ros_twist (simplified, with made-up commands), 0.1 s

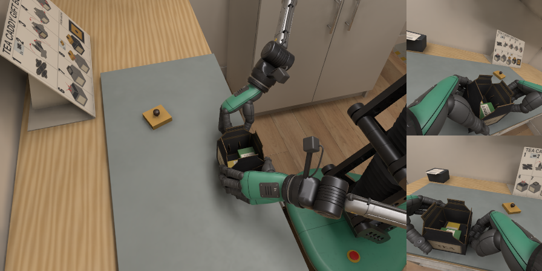R 504 -57 62, 8 50 -86, 99 -16 0, 0, tips 15 40 122, 21 54 124, 4 56 124, -12 53 122, -27 55 110. L 517 34 74, -1 -82 -57, -100 1 0, 93, tips 15 9 124, 21 -100 125, 4 -98 125, -12 -98 122, -28 -93 108. Base. Camera 712 455 742, -14 -62 -77, -97 25 -2

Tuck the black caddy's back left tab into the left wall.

right_twist: {linear: {x: 0.010, y: 0.006, z: -0.001}, angular: {x: 0.00, y: 0.01, z: -0.19}}
right_gripper: {position: 0.000}
right_thumb: {thumb_x: 0.000, thumb_y: 0.000, thumb_z: 0.000}
right_index: {index_x: 0.000, index_y: -0.009, index_z: 0.000}
right_middle: {middle_x: 0.000, middle_y: 0.000, middle_z: 0.000}
right_ring: {ring_x: 0.000, ring_y: 0.030, ring_z: 0.001}
right_little: {little_x: 0.001, little_y: 0.032, little_z: 0.005}
left_twist: {linear: {x: 0.000, y: 0.000, z: 0.000}, angular: {x: 0.00, y: 0.00, z: 0.00}}
left_gripper: {position: 0.078}
left_thumb: {thumb_x: 0.000, thumb_y: 0.000, thumb_z: 0.000}
left_index: {index_x: 0.000, index_y: 0.000, index_z: 0.000}
left_middle: {middle_x: 0.000, middle_y: 0.000, middle_z: 0.000}
left_ring: {ring_x: 0.000, ring_y: 0.000, ring_z: 0.000}
left_little: {little_x: 0.000, little_y: 0.000, little_z: 0.000}
cmd_vel: {linear: {x: 0.000, y: 0.000}, angular: {z: 0.00}}
